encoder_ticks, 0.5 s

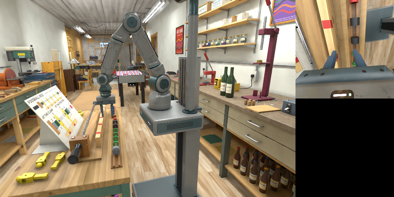R joints -11 20 -18 137 16 24 73, 396 -35 105, 0 0 -100, -100 8 0, 46. Torso joints 590. Base. Camera 408 988 457, -25 -93 -25, -96 27 -3
1926,2279,1838,3606,2227,2325,2882,46,590,0,0,2048

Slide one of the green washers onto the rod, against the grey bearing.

1693,2287,1857,3637,2248,2286,3109,46,590,0,0,2048
